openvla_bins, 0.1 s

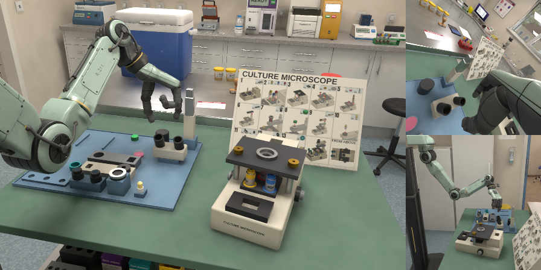R -114 -58 944, 2 94 35, 92 -15 35, 36, tips 20 18 149, 19 94 150, 8 52 90, -13 49 80. Camera 561, 3 -89 -45

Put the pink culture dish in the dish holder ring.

113 132 140 126 131 128 72 128 128 128 128 128 128 128 128 128 128 128 128
